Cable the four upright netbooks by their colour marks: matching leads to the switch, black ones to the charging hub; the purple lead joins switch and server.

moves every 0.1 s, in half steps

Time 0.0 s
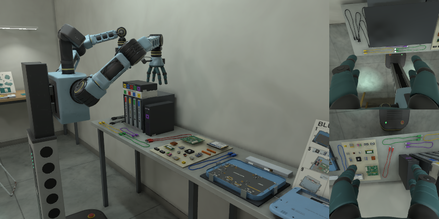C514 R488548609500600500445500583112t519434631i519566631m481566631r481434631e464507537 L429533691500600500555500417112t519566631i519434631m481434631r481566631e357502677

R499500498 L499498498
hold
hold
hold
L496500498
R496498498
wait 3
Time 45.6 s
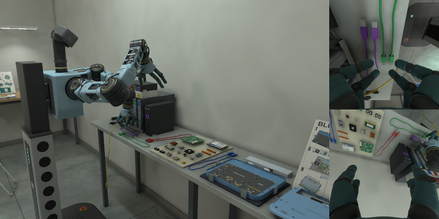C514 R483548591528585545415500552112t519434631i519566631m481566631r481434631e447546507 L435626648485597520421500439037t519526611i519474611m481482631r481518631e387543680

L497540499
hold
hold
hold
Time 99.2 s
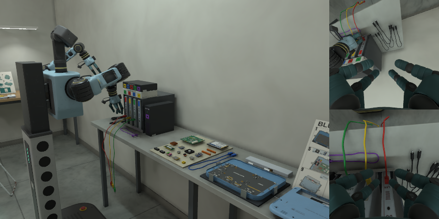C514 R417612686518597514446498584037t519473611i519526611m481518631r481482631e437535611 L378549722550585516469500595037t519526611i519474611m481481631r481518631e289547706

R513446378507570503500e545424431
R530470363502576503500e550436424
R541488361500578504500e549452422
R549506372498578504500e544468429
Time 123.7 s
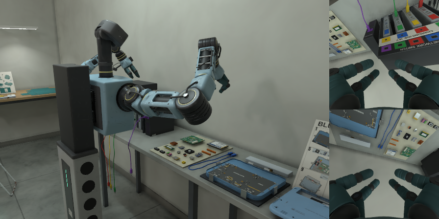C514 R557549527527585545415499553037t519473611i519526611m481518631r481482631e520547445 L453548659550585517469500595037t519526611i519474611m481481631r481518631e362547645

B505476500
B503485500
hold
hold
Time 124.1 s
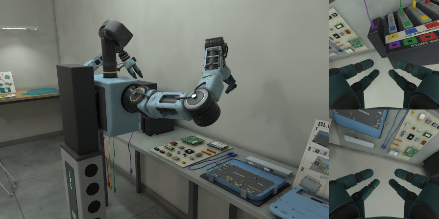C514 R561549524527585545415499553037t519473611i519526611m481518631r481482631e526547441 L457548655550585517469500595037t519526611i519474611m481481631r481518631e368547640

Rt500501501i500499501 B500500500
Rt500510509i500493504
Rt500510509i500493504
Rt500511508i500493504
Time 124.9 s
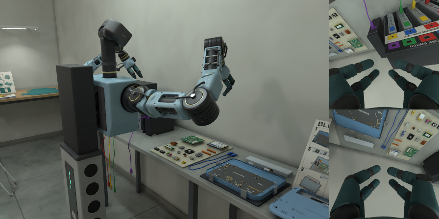C514 R561549524528585545415500553013t519484629i519513619m481518631r481482631e526547441 L457549656550585516469500595037t519526611i519474611m481481631r481518631e368547640

Rt500497503i500493503
Ri500496503
Ri500500504
Ri500503505
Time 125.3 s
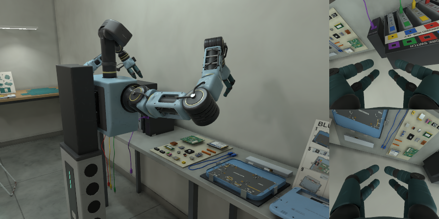C514 R561549524528585545415500553011t519482631i519509623m481518631r481482631e526547441 L457549655550585516469500595037t519526611i519474611m481481631r481518631e368547640

Ri500504505
Ri500505505
Ri500506505
R503512505498500501500i500506504
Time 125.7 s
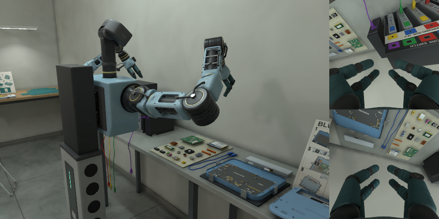C514 R561549524528585545415500553017t519482631i519515629m481518631r481482631e526547441 L457549655550585516469500595037t519526611i519474611m481481631r481518631e368547640

R511534514495502503500
R522564529487506510500
R533592543481510516500
R542612554475512520500
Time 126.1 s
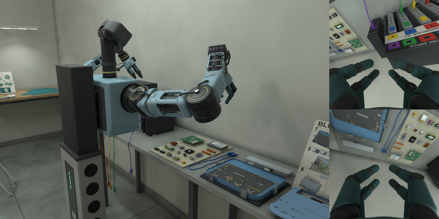C514 R565560529523590538417498556020t519482631i519518631m481518631r481482631e528545443 L457548655550585516469500595037t519526611i519474611m481481631r481518631e368547640

R545624559469514523500
R544630562468516524500e554458586
R544634565468516524500e557460606
R545632567469516523500
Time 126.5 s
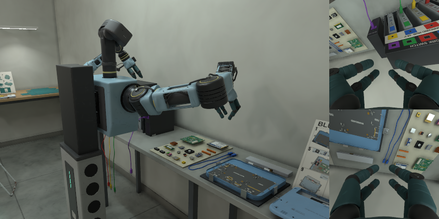C514 R572579538513597521422497562020t519482631i519518631m481518631r481482631e537538457 L457549656550585517469500595037t519526611i519474611m481481631r481518631e368547640

R547630570473516521500
R549628573474514518500
R550628575477512516500
R546626568480512514500
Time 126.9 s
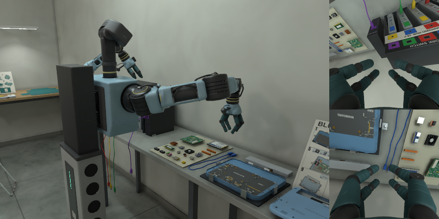C514 R581604551500600502428499569020t519482631i519518631m481518631r481481631e545538480 L457549656550585517469500595037t519526611i519474611m481481631r481518631e368547640

R537624555484510512500e514550632
R523612535488508507500
R513594518
R504576507
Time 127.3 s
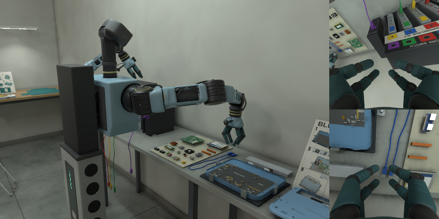C514 R585622557495600495431500572020t519482631i519518631m481518631r481482631e547546498 L457549656550585516469500595037t519526611i519474611m481481631r481518631e368547640

R500566500500500500500
R499552498
hold
hold
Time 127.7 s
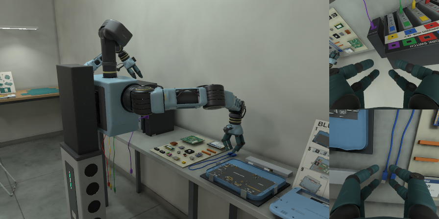C514 R585630557495600495431500572020t519482631i519518631m481518631r481482631e547551500 L457549656550585516469500595037t519526611i519474611m481481631r481518631e368547640

R499502498
hold
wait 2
R504514495
R507528491502498499500
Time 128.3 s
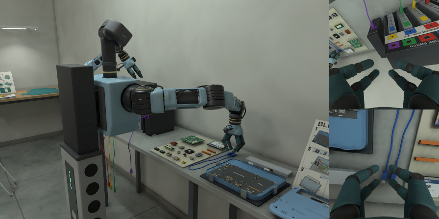C514 R585631557495600495431500572020t519482631i519518631m481518631r481481631e547552500 L457549656550585516469500595037t519526611i519474611m481481631r481518631e368547640

R507534491
R503530493
R499524498
R498518501
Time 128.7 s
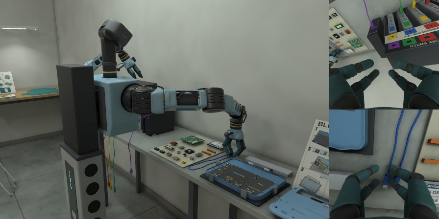C514 R586637557495600495430500572020t519482631i519518631m481518631r481482631e546555501 L457549656550585516469500595037t519526611i519474611m481481631r481518631e368547640

R496514505
R494512506
R494506506
hold
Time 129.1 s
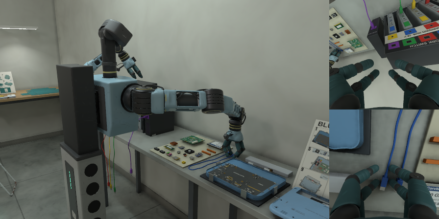C514 R586639558495600495430500572020t519482631i519518631m481518631r481481631e546556502 L457549656550585516469500595037t519526611i519474611m481481631r481518631e368547640

hold
Rr500501500
Rr500502501
Rm500500501
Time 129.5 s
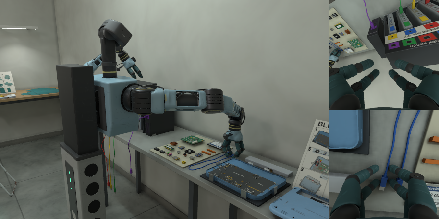C514 R586639558496600495430500572020t519482631i519518631m481518631r481481631e546556502 L457549656550585516469500595037t519526611i519474611m481481631r481518631e368547640

Rm500492501r500509500
Rr500512500
Rm500492500r500512500
Rm500491498r500513498
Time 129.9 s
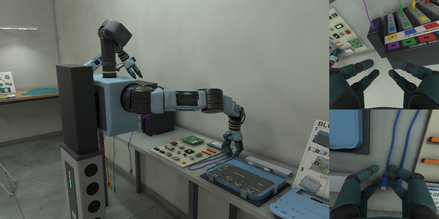C514 R586638558496600496430500572020t519482631i519518631m481515633r481488633e546556502 L457549656550585516469500595037t519526611i519474611m481481631r481518631e368547640

Rm500488496r500514496
Rm500485494r500514493
Rm500483492r500511494
Rm500482492r500508495
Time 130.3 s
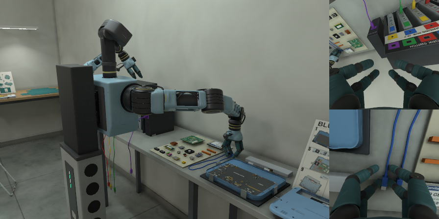C514 R586638558496600496430500572020t519482631i519518631m481513632r481488632e546556502 L457549656550585516469500595037t519526611i519474611m481481631r481518631e368547640

Rm500481491r500507495
Rm500480491r500508495
Rm500480490r500511494
Rr500514494
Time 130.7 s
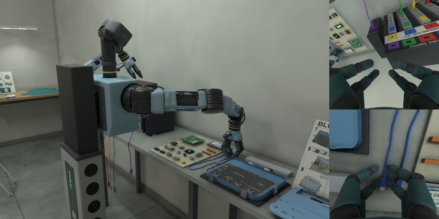C514 R586639558495600496430500571020t519482631i519518631m481510631r481485631e546556502 L457549656550585516469500595037t519526611i519474611m481481631r481518631e368547640

Rr500518494
hold
R502502496
R516502504498500501500
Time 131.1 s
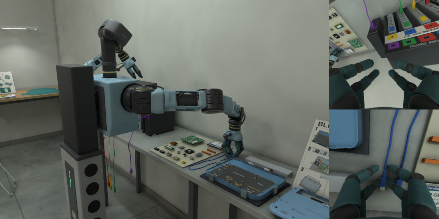C514 R586638558496600496430500571020t519482631i519518631m481510631r481486631e546556502 L457549656550585516469500595037t519526611i519474611m481481631r481518631e368547640

R529504510
R527504510
hold
R505504501m500501501r500506499
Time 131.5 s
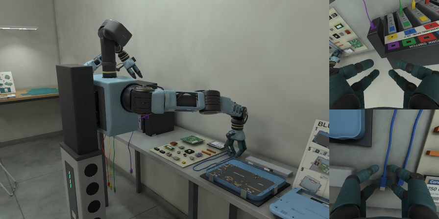C514 R590638560495600495430500571020t519482631i519518631m481511631r481486632e545559508 L457549656550585516469500595037t519526611i519474611m481481631r481518631e368547640

Rm500502501r500509498
Rr500512498
Rm500498500r500514497
Rm500507500r500503499
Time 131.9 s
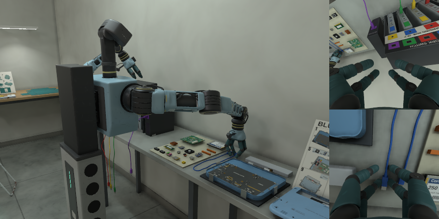C514 R590638560496600495430501572020t519482631i519518631m481515632r481489632e545559508 L457549655550585516469500595037t519526611i519474611m481481631r481518631e368547640

Rm500508499r500498498
Rm500509499r500492498
Rm500508499r500491498
Rm500506501r500489499
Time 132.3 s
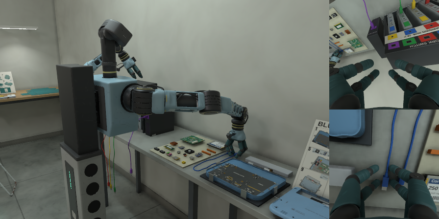C514 R590639560495600495430500572020t519482631i519518631m481520630r481483630e545559508 L457549656550585516469500595037t519526611i519474611m481481631r481518631e368547640

Rm500503503r500491501
Rm500496503r500500502
Rm500491502r500505502
Rm500491502r500506501
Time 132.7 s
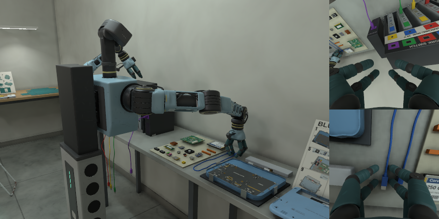C514 R590638560495600495430500571020t519482631i519518631m481517633r481480632e545559508 L457549656550585516469500595037t519526611i519474611m481481631r481518631e368547640

Rm500490500r500504500
Rm500492499
Rm500496498
Rm500502497r500501500
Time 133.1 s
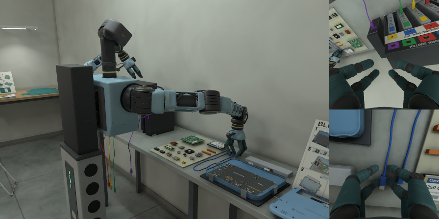C514 R590638560495600496430500571020t519482631i519518631m481512632r481482632e545559508 L457549656550585516469500595037t519526611i519474611m481481631r481518631e368547640

Rm500509498r500502500
R499502494m500509498r500502500
R498488497m500507500r500502501
R498472497m500501501r500501502e502480499
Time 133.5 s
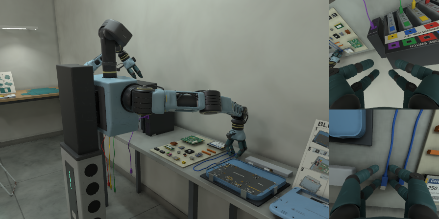C514 R590638560495600495430500571020t519482631i519518631m481520630r481485632e545558508 L457549656550585516469500595037t519526611i519474611m481481631r481518631e368547640

R496462498501504497500m500498501r500499501
R495462496505508492500r500498500
R491470493512514486500r500498499
R489478493518520480500r500498499
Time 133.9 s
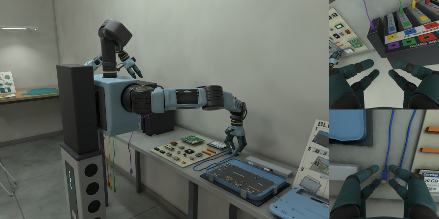C514 R589632560501600499434502575020t519482631i519518631m481518631r481483632e546553503 L457549656550585516469500595037t519526611i519474611m481481631r481518631e368547640

R487482494521522476500
R487484494522524475500r500499499
R486484497519520477500
R489486497516518481500
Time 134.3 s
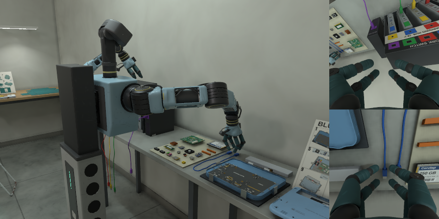C514 R588630559516598509444501583020t519482631i519518631m481518631r481482631e547548491 L457549656550585516469500595037t519526611i519474611m481481631r481518631e368547640

R492490498512512488500
hold
hold
hold
hold
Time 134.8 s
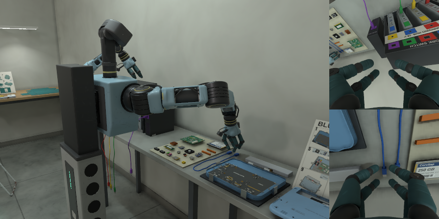C514 R587629559520597512448500585020t519482631i519518631m481518631r481482631e547547488 L457549656550585516469500595037t519526611i519474611m481481631r481518631e368547640

hold
hold
R500500496
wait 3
R499502498t500491499i500510499m500510499r500490499
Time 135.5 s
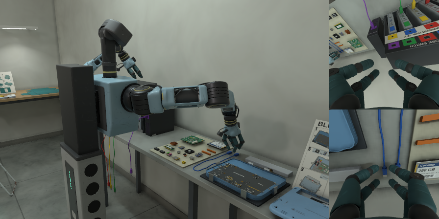C514 R587629559520597512448500585021t519482631i519518631m481518631r481482631e547547487 L457549656550585516469500595037t519526611i519474611m481481631r481518631e368547640

R500506500501500497500t500489488i500511482m500511482r500489482
R498508501t500491482
R498510501501498497500t500497484i500503484m500504484r500496484
R498510501t500497494i500505497m500505497r500494497
